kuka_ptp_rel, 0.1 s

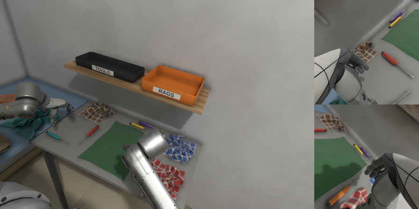R joints 21 44 -34 136 27 -85 41, 534 -191 147, 6 1 -100, 94 35 6, 76, tips 11 5 134, 25 97 136, 6 97 135, -11 97 131. L joints 16 53 -30 130 29 -78 46, 548 287 111, 0 0 -100, -99 14 0, 76, tips 11 -5 134, 25 -97 136, 6 -97 135, -11 -97 131. Torso joints 761. Base. Camera 62 -352 752, 78 25 -57, 38 -91 13

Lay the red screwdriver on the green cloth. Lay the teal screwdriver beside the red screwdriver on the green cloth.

R: PTP_REL {A1 1.37, A2 -1.11, A3 -1.56, A4 -1.91, A5 0.81, A6 1.33, A7 -2.07}
R: GRIP(57.3)
R: SET_thumb({thumb_x 0.5, thumb_y 4.0, thumb_z 0.1})
R: SET_index({index_x 0.0, index_y -3.3, index_z 0.1})
R: SET_middle({middle_x 0.0, middle_y -3.6, middle_z 0.0})
R: SET_ring({ring_x 0.0, ring_y -3.6, ring_z 0.0})
L: PTP_REL {A1 -1.07, A2 0.15, A3 0.21, A4 -0.18, A5 -0.59, A6 0.85, A7 -0.03}
L: GRIP(57.3)
L: SET_thumb({thumb_x 0.5, thumb_y -4.2, thumb_z 0.1})
L: SET_index({index_x 0.0, index_y 3.4, index_z 0.1})
L: SET_middle({middle_x 0.0, middle_y 3.6, middle_z 0.0})
L: SET_ring({ring_x 0.0, ring_y 2.6, ring_z 0.0})
